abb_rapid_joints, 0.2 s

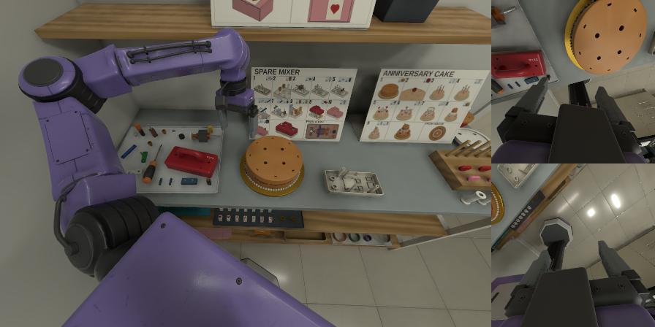R joints 164 73 56 118 8 -151 108, 342 -319 375, 0 0 -100, 0 -100 0, 94. L joints 131 62 58 108 -26 -109 79, 450 266 231, -11 -13 -99, 7 -99 13, 94. Torso joints 780. Base. Head 31 55. Camera 112 37 625, 49 29 -82, 52 -86 0
T_ROB_R: MoveAbsJ [163.8,73.5,55.7,117.9,7.5,-150.9,108.5], vmax, fine, tool0;
T_ROB_R: g_MoveTo 94.0;
T_ROB_L: MoveAbsJ [131.3,62.0,58.0,107.8,-26.2,-109.0,79.0], vmax, fine, tool0;
T_ROB_L: g_MoveTo 94.0;
Set_torso [780.0];
Set_base [0.0,0.0,0.0];
Set_head [31.0,55.1];

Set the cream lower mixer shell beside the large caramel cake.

T_ROB_R: MoveAbsJ [163.9,73.5,55.6,117.9,7.7,-151.0,108.6], vmax, fine, tool0;
T_ROB_L: MoveAbsJ [123.2,76.1,68.5,111.3,-31.6,-118.6,89.2], vmax, fine, tool0;
Set_head [30.9,55.1];
